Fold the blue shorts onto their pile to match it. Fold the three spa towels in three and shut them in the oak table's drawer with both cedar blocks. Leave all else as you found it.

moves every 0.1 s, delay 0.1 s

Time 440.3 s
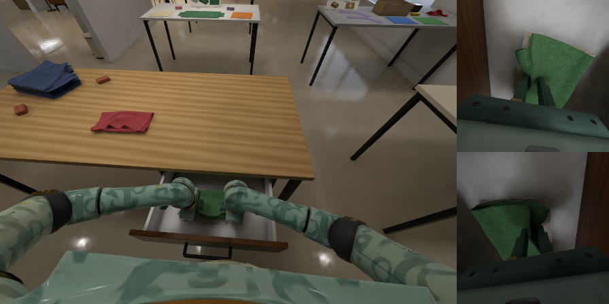C553 R508676300492600505497505400029e575605265 L473675301508600504506495600030e407592274

R500500494500500500509 L499500494500500500509
R500500493 L499499494
R500500493500500500510 L499499493500500500510
R499500493 L499500493
R499499494500500500496 L499500494500500500496
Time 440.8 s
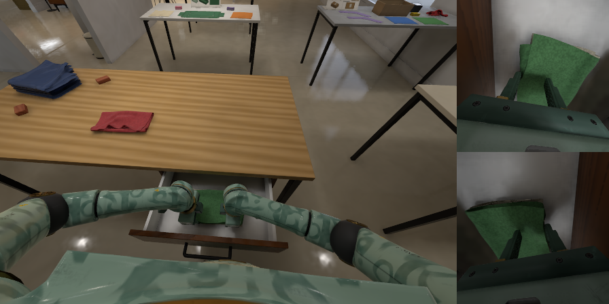C553 R508676296492600505497505400048e576606263 L472675297508600504506495600048e406592272

R500498495 L500498496
R501497495500500500495 L500497497500500500493
R501496496 L499496498
R501493497 L498493500
R503490499 L497489502
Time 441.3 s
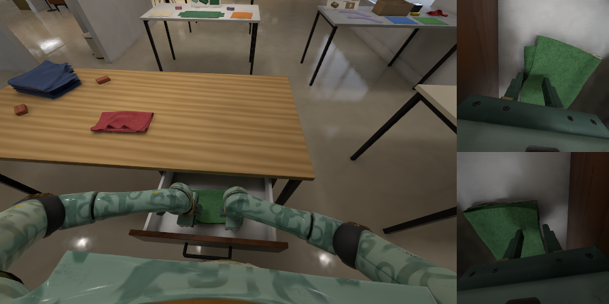C553 R508674294492600505497505400040e578606262 L472674296508600505506495600040e404592272

R505486500 L496486502
R507484501 L495484503
R507483502 L495484504
R505489502 L496489503
hold
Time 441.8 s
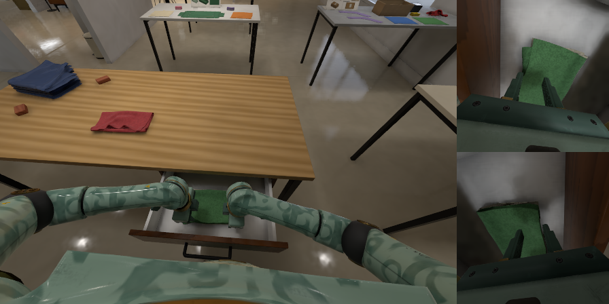C553 R511666295492599505497505400040e582605263 L470666297508600505506495600040e401588273

hold
hold
R505485502500500500504 L501485502500500500504
R510471504500501500508 L502471505500500500509
R513465504 L502465507
R513466505500502500504 L502466507499500500503
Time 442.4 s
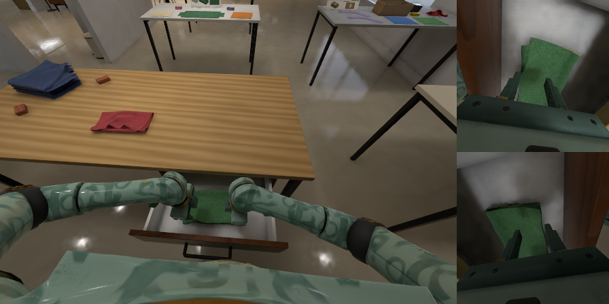C553 R514658296491599506496505400048e586602265 L470658299508600505506495600049e399584275

R512468506 L502468509
R511471508500500499500 L503472510500501500500
R511477512500493498500 L504477512501507501500
R510482515501487497500 L506483515502514502500
R509487517502483497500 L507487517502517503500
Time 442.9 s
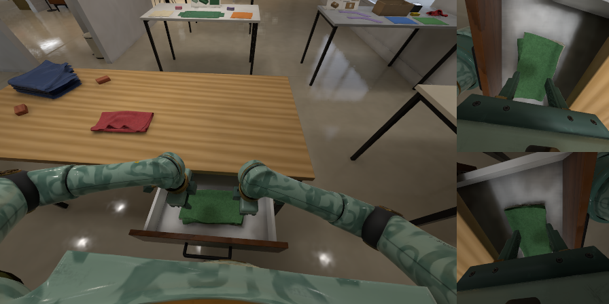C553 R520643301492600506502506400052e591596272 L472643305508600505513494599052e399578282

R508490519502482497500 L508490518502517503500
R508491520502483497500 L508491519502517502500
R508491519502483497500 L508491519503517502500
R508491520502482497500 L508491519503517503500
R508491520502482497500 L508491519502517503500
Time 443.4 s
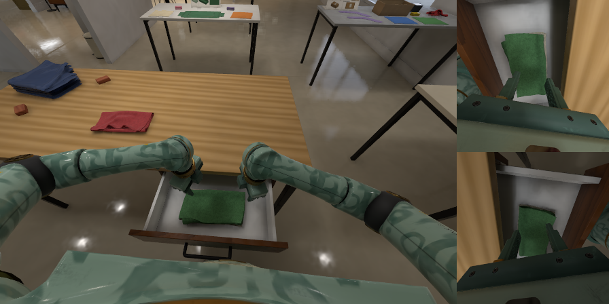C553 R523639310495600508530509405052e592592276 L475639314505600506541492591052e404576287

R508490520502483497500 L508491519502517503500
R508491519502483497500 L508491519503517502500
R508492520502483496500 L509492519503517502500
R508492522502483497500 L509492521503517502500
R508494524502483497500 L510494523503517503500
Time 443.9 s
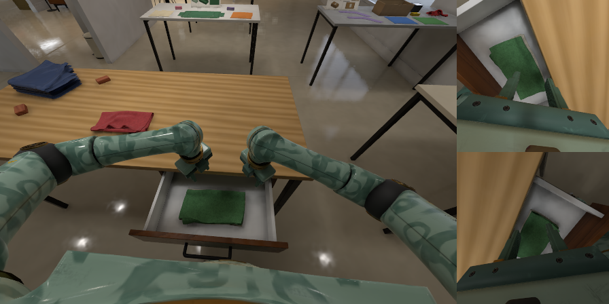C553 R528634322499599510563508423052e592586282 L480634325502600509570492571052e413573294

R508496526502483497500 L510496525503517503500
R508497527502483497500 L510497525502517502500
R508497528502482497500 L511497527502517502500
R509498528503483497500 L511498527503517502500
R509498529503483497500 L512499527503517502500
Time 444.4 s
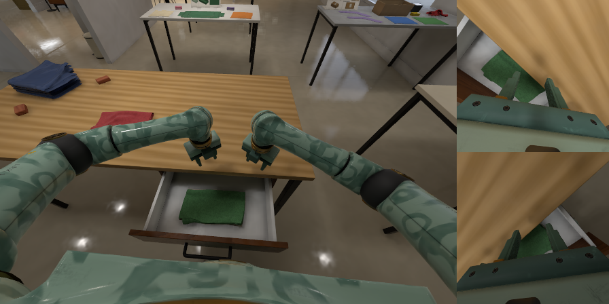C553 R532632336501599513585506447052e589582286 L485632339501599512589494544052e422572299

R509497528502483497500 L512498527503517503500
R508497528502483497500 L511497527504517503500
R508498529503482498500 L511498527504517502500
R508498529503482497500 L511499527503517502500
R509497529503483497500 L511498527503517502500
